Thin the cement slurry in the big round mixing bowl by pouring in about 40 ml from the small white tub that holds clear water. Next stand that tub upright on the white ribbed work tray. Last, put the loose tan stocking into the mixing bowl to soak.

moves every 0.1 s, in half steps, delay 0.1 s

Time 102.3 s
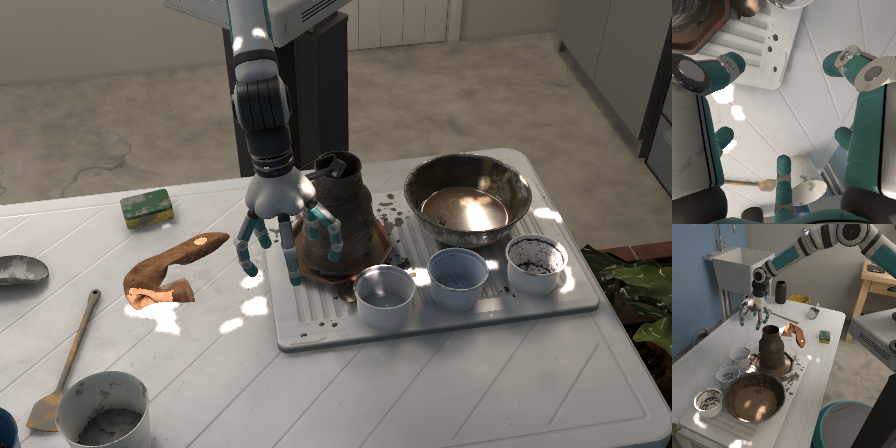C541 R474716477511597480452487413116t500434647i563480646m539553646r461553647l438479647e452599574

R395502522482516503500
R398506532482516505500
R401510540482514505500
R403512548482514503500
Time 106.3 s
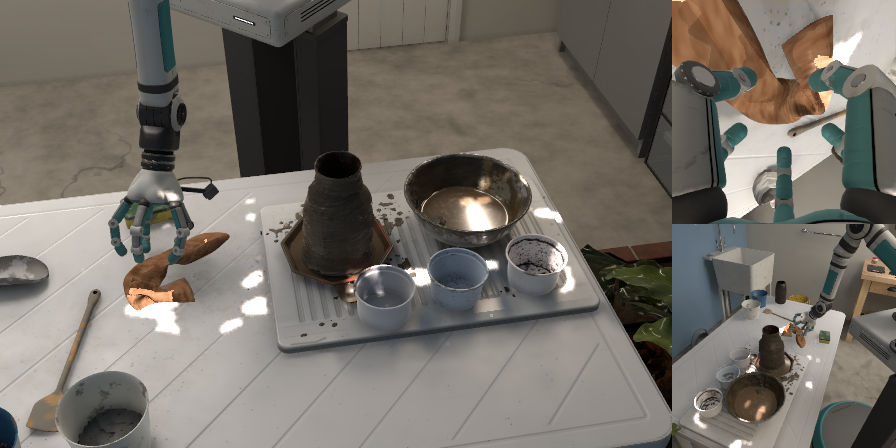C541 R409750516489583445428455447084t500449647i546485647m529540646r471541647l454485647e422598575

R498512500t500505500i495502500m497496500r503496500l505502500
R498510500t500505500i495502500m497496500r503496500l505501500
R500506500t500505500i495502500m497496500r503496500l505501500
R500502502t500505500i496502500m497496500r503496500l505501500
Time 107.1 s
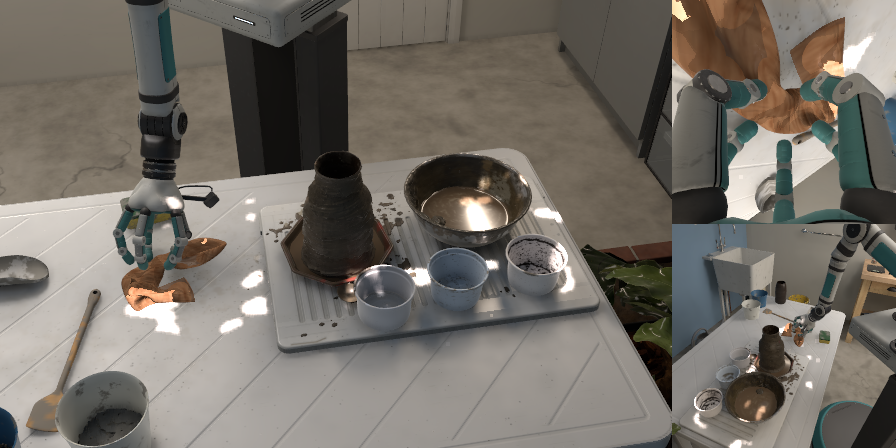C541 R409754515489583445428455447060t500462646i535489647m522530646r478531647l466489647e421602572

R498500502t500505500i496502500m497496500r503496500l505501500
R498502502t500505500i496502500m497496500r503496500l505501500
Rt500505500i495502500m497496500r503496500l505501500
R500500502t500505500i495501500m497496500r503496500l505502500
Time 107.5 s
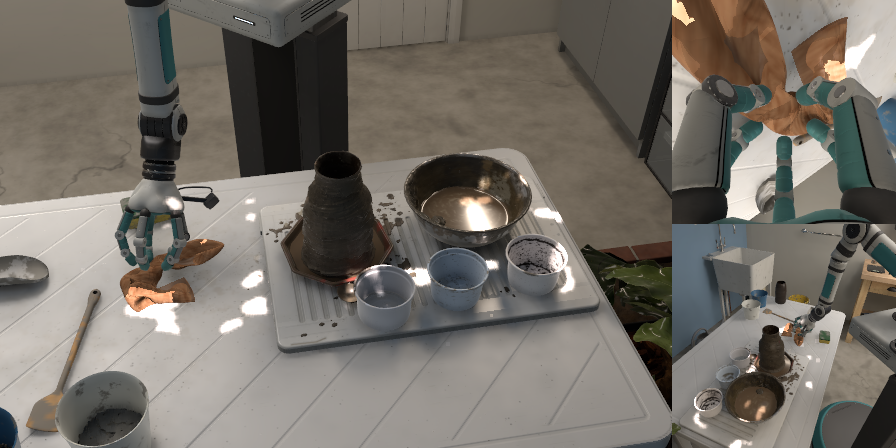C541 R409754515489583445429455447050t500467646i531490647m519526647r481527647l470490647e421603572

R500500502t500505500i495501500m497496500r503496500l505502500
R500502502t500505500i495501500m497496500r503496500l505502500
Rt500505500i495502500m497496500r503496500l506501500
R500500502t500505500i495502500m497496500r503495500l506501500
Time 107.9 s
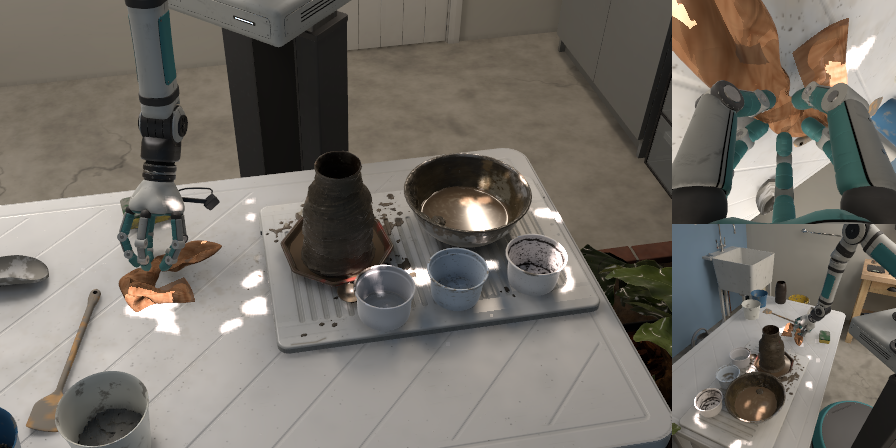C541 R409755515489583445428455447036t500474647i524492647m516521647r485522647l477493647e421604572

R500500502t500505500i495502500m497496500r503495500l506501500
R500502502t500505500i495502500m497496500r503495500l506501500
Rt500505500i494502500m497496500r503495500l506502500
R498500502t500505500i494502500m497496500r504495500l506502499
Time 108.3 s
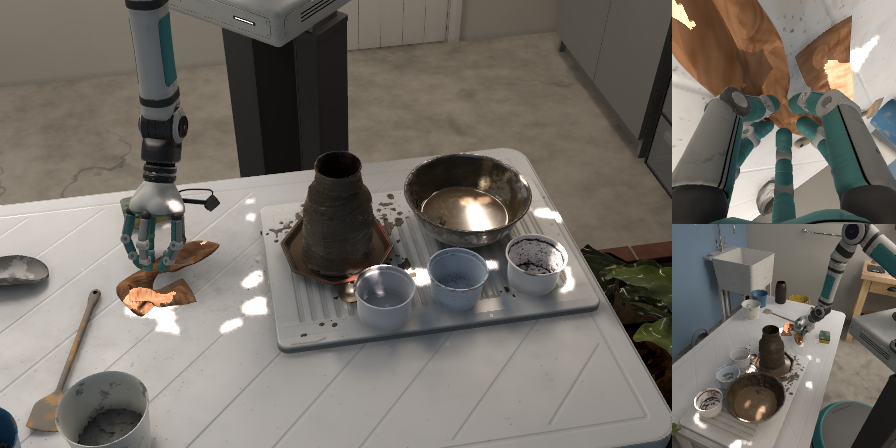C541 R409756515489583445428455447024t500480647i519494647m512516647r488516647l483495647e421604571

R498500502t500505500i494502500m497496500r504495500l507502499
Rt500505500i494502500m496496500r504495500l506502500
R500500502t500505500i493502499m496495500r504495499l506501499
Rt500506500i493502499m496495500r504494499l508502501
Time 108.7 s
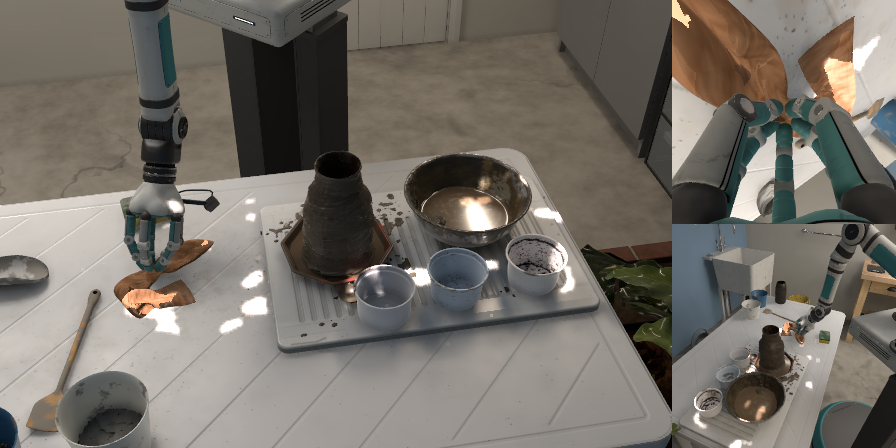C541 R409756515489583445428455447013t500485647i513497648m509512647r492512648l488497648e421604571

R500502502t500507499i492502501m496495499r504493499l510502500
Rt500508498i492502501m496493500r505492501l511502498
Rt500509498i490503499m495492501r505491500l511501496
Rt500504498m494491499r506490497l511501496
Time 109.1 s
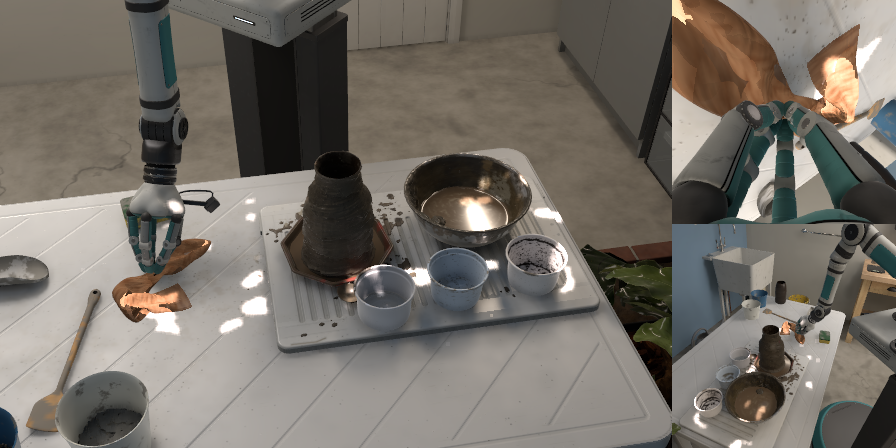C541 R409756515489583445428455447008t500488649i509497651m507510650r494510652l489499652e421605571

R500492504i491503496m493490496r506489495
R500480504t500510495i490504495m492489493r507488494l513501494
R500460502t500517491i481507489m486482488r513481488l523505488
R500440502t500523487i472511482m481476481r518474481l532508480
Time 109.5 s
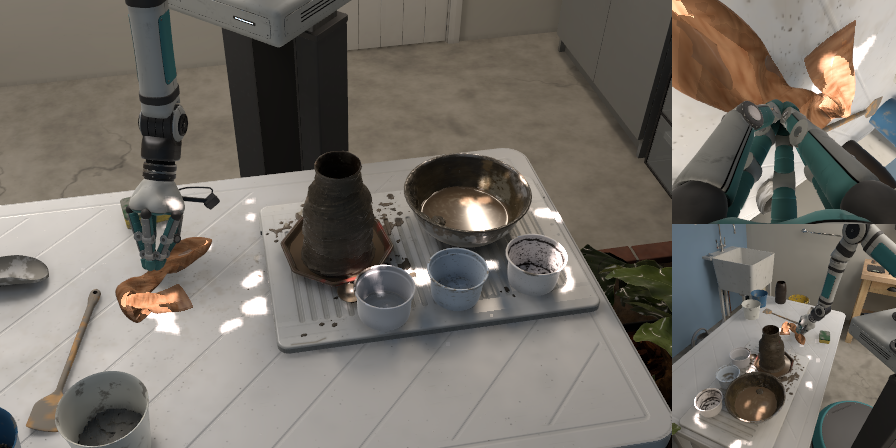C541 R409754515489583445428455447004t500488649i507496651m506507651r495508651l489498652e421603572

R502420502t500524486i470512480m481475479r519473479l534509478
R502406502
R504402504500498500500
R508402503
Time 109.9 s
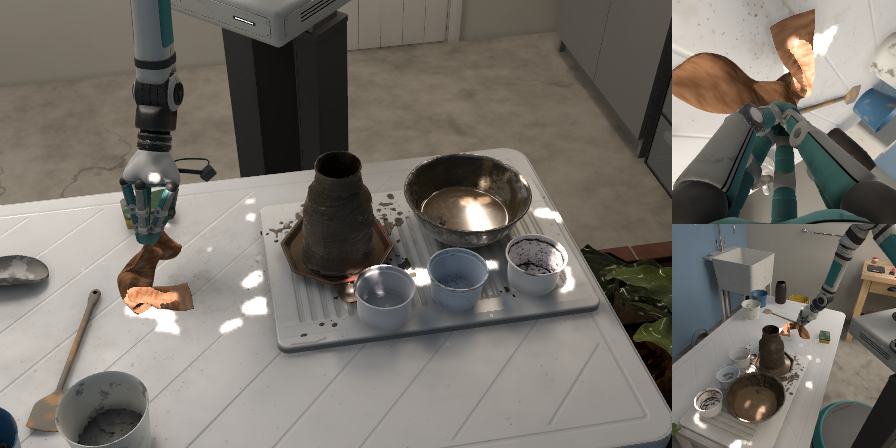C541 R410736515489583445429455447003t500490649i506497650m506507651r496508651l490500652e423589581

R510402503500498500500l533507479
R510402503500498500500
R512402505500498500500
R516404505500496500500
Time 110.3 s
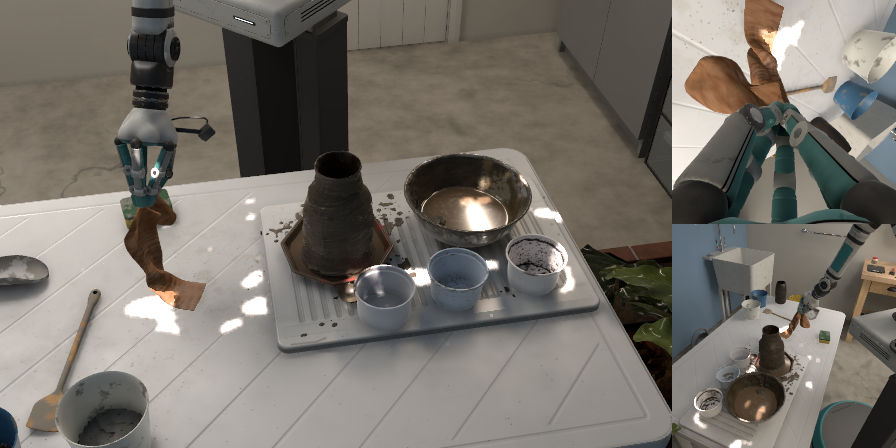C541 R412714516489583445430454446003t500490649i506497650m506507651r496508651l490500652e427574596

R516414505500496500500
R514428505
R512448505500498500500
R508468503
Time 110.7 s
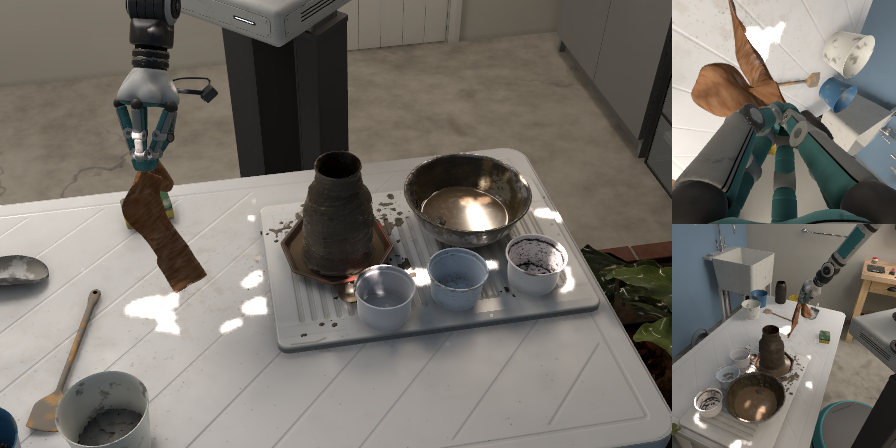C541 R416697516491583444431454444003t500490649i506497650m506507651r496508651l490500652e431565612

R502484502
hold
hold
hold
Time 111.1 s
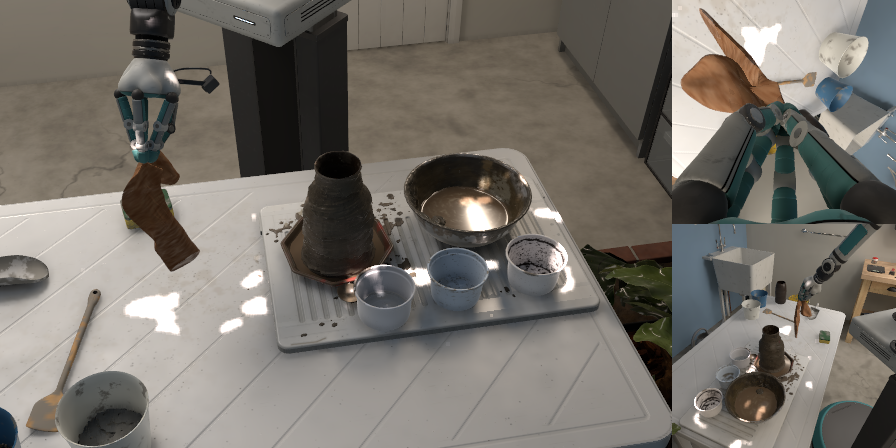C541 R417694516491583444431454444003t500490649i506497650m506507651r496508651l490500652e432564615

hold
hold
hold
hold
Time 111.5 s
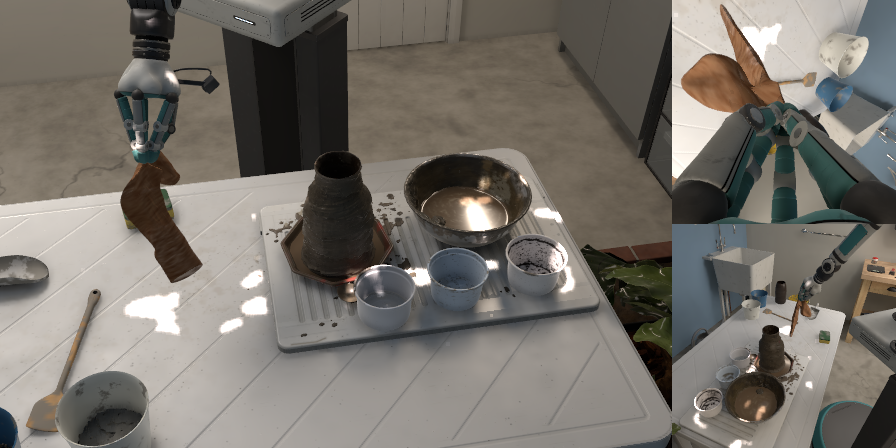C541 R417694516491583444431454444003t500490649i506497650m506507651r496508651l490500652e432564615

hold
hold
hold
hold
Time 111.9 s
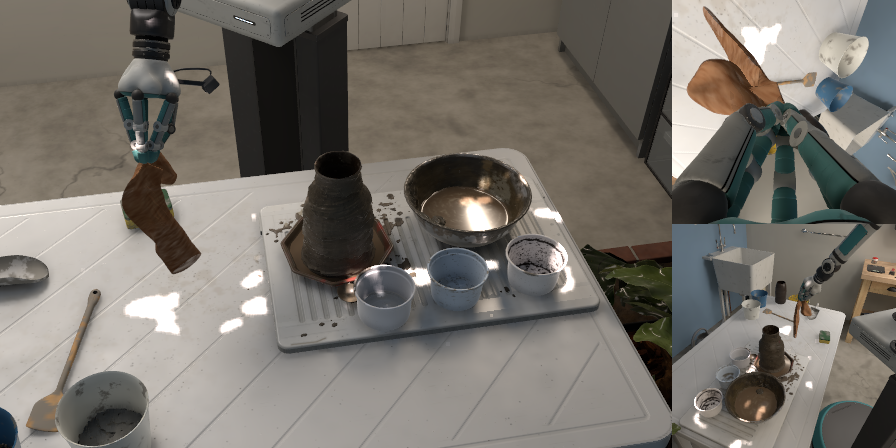C541 R417694516491583444431454444003t500490649i506497650m506507651r496508651l490500652e432564615

hold
hold
hold
hold
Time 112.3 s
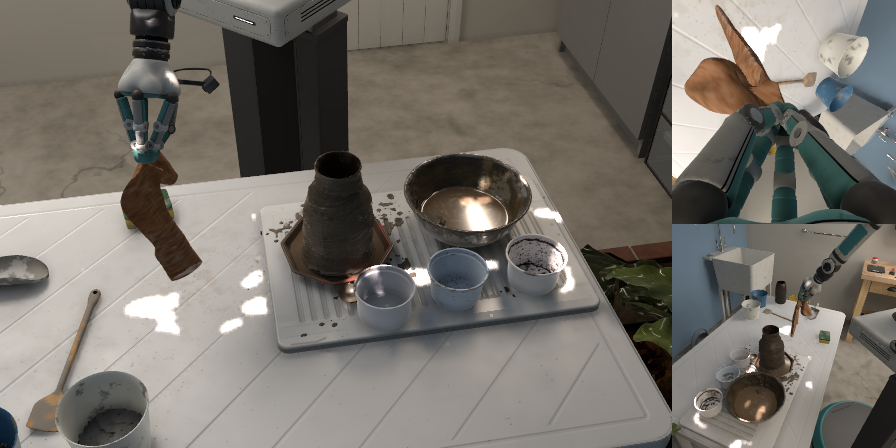C541 R417694516491583444431454444003t500490649i506497650m506507651r496508651l490500652e432564615

hold
hold
hold
hold
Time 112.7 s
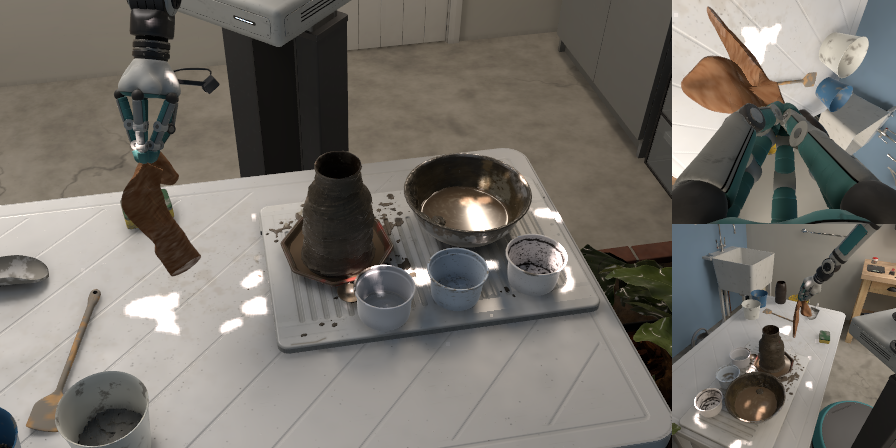C541 R417694516491583444431454444003t500490649i506497650m506507651r496508651l490500652e432564615

hold
hold
hold
hold
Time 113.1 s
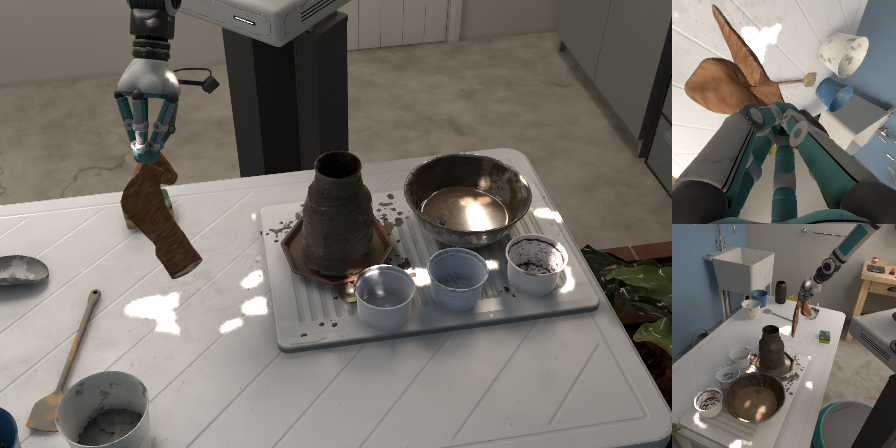C541 R417694516491583444431454444003t500490649i506497650m506507651r496508651l490500652e432564615

hold
hold
hold
hold
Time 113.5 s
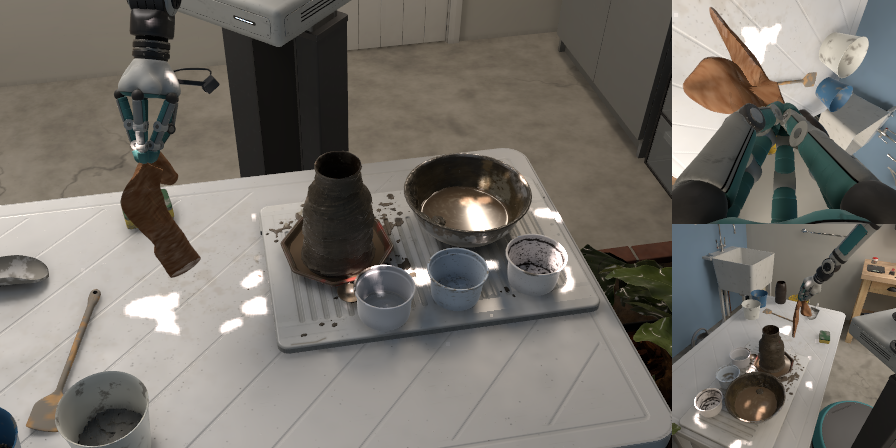C541 R417694516491583444431454444003t500490649i506497650m506507651r496508651l490500652e432564615

hold
hold
hold
hold
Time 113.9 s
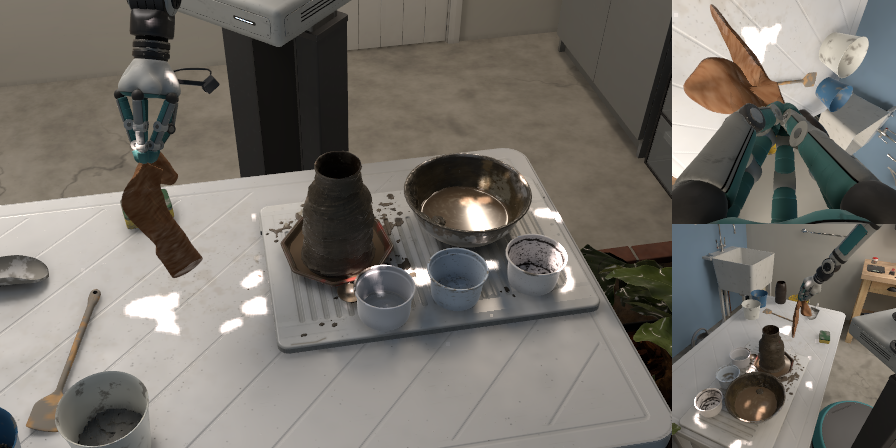C541 R417694516491583444431454444003t500490649i506497650m506507651r496508651l490500652e432564615

hold
hold
hold
hold
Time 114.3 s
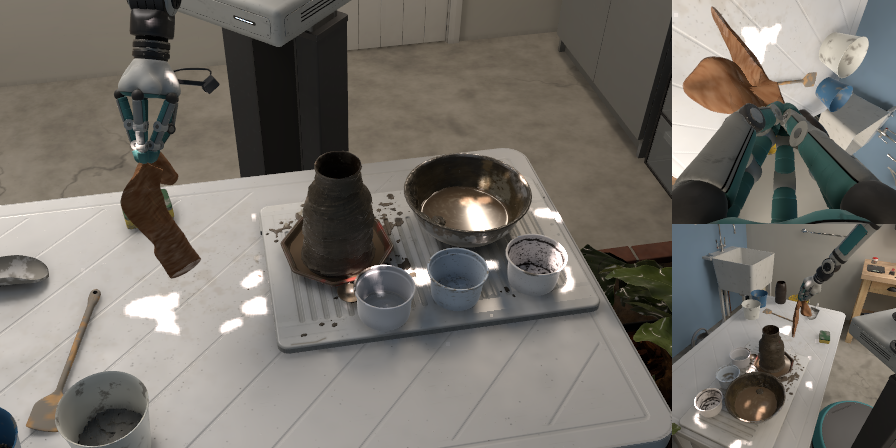C541 R417694516491583444431454444003t500490649i506497650m506507651r496508651l490500652e432564615

hold
hold
hold
R506496494500498500500
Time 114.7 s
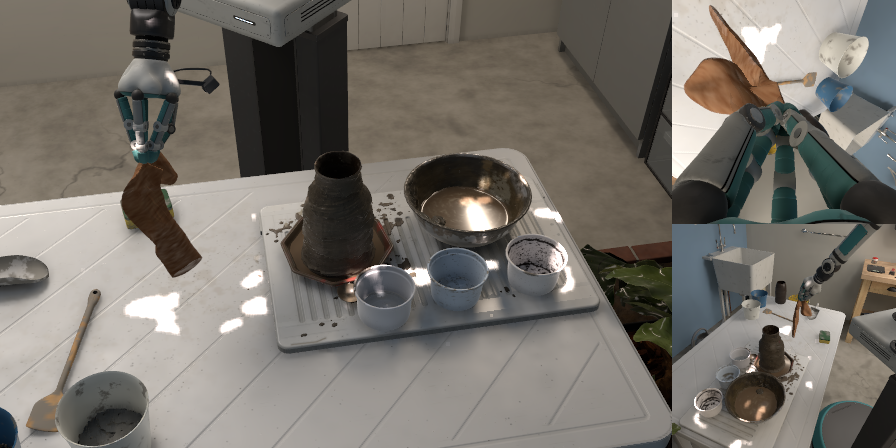C541 R417694516491583444431454444003t500490649i506497650m506507651r496508651l490500652e432564615

R515494483500496500500
R525490466498494500500
R538486451498490500500
R553482438500488500500
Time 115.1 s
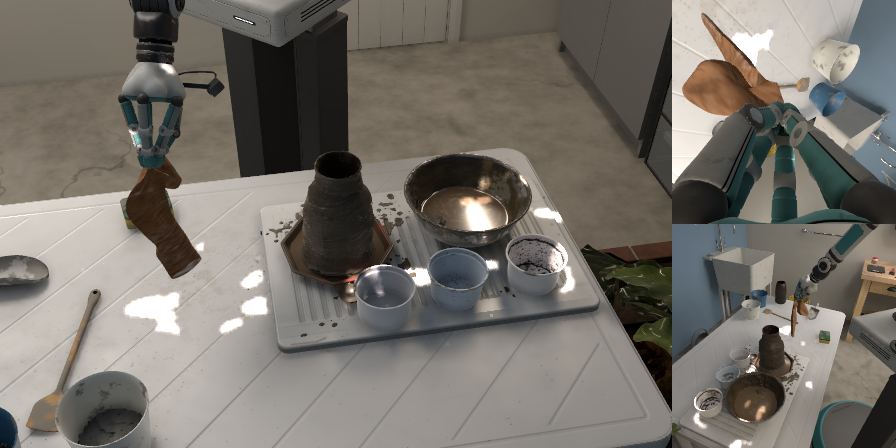C541 R421693510493582444433454441003t500490649i506497650m506507651r496508651l490500652e433564613

R565478429500486498500
R571476428498484498500
R575474430498484500500
R577472434498486500500
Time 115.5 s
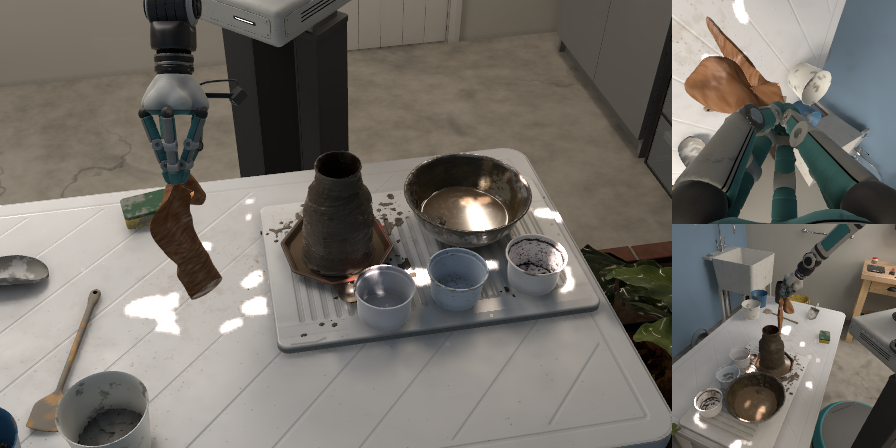C541 R435689494499582443440454434003t500490649i506497650m506507651r496508651l490500652e436568606

R579472438498486500500
R584470443498486498500
R586468447498486498500
R589468455500486500500
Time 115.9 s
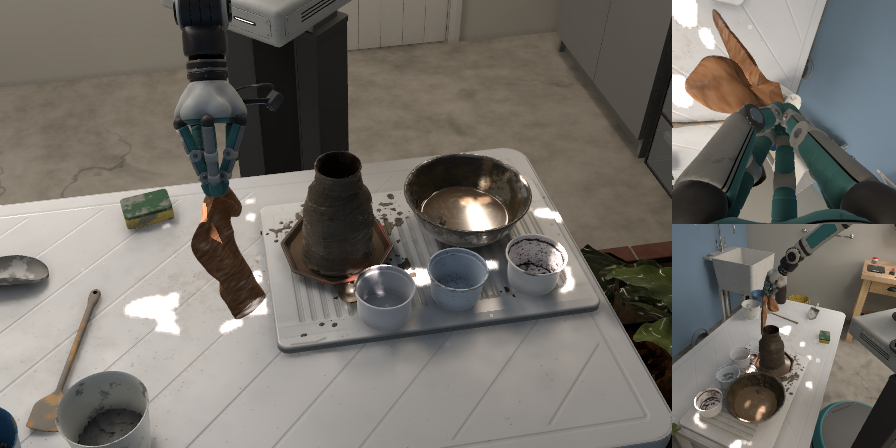C541 R453683480505582443447454429003t500490649i506497650m506507651r496508651l490500652e441572600

R591468461500484500500
R594466469498484498500
R597466479498484498500
R599466488498484500500
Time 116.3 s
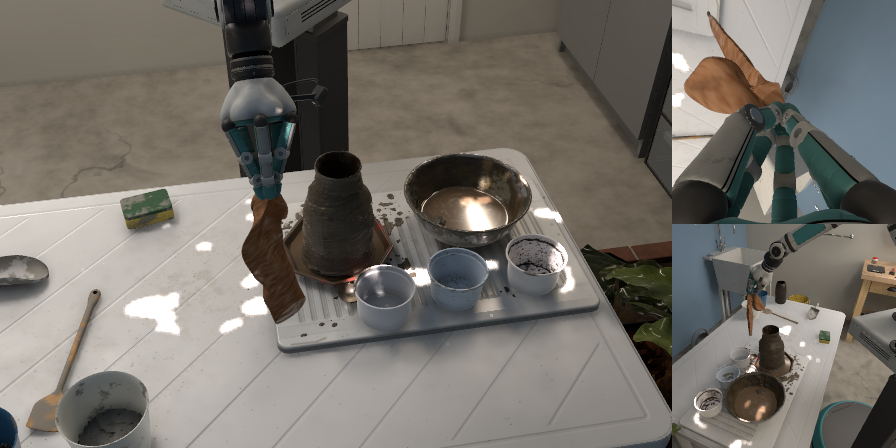C541 R474676471512582444456454423003t500490649i506497650m506507651r496508651l490500652e447575595

R600466498498486500500
R599466510498486498500
R596468523500484498500
R595468535500482498500
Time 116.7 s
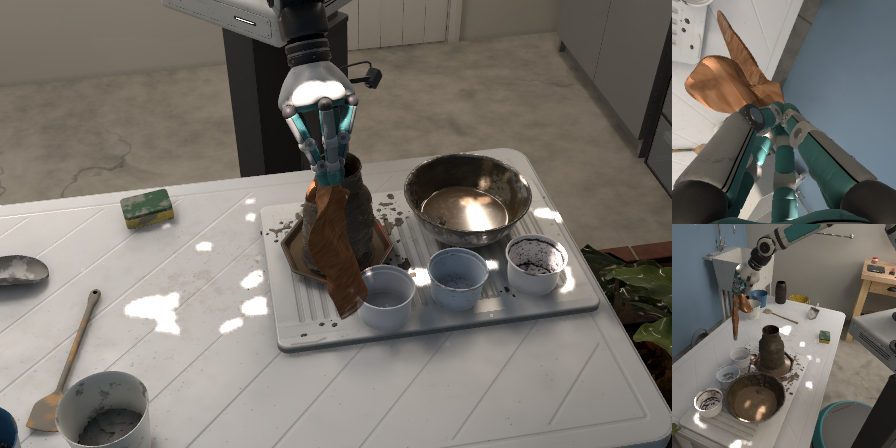C541 R494670470517581445463453420003t500490649i506497650m506507651r496508651l490500652e454577594

R592470545498482498500
R586474556498484500500
R583478566500484500500
R578480572500484500500
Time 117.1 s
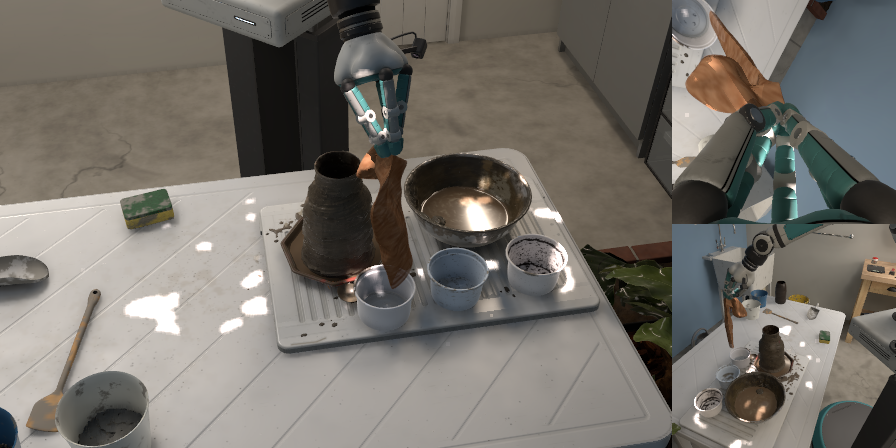C541 R517664481525581447475453416003t500490649i506497650m506507651r496508651l490500652e460575599

R572482577500484498500
R567486583500484498500
R563492587500484500500
R557496590500482500500
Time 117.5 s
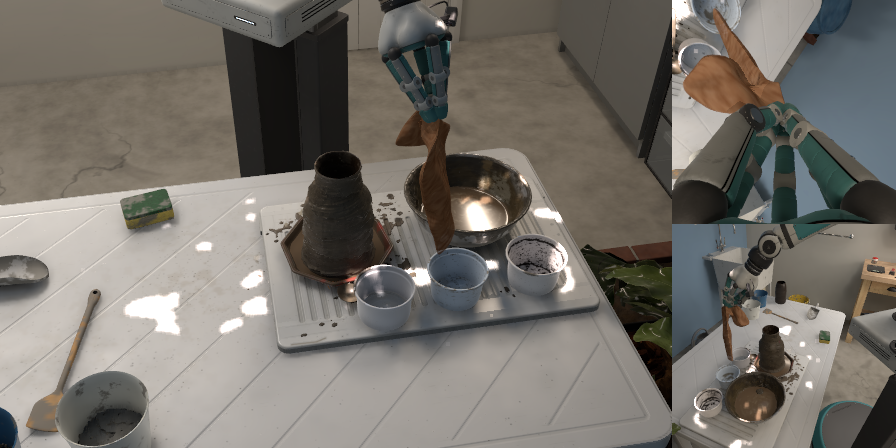C541 R533661498531581450485452413003t500490649i506497650m506507651r496508651l490500652e462571608

R553500592500482498500
R547506595500484498500
R543514595500484500500
R539526593500484500500
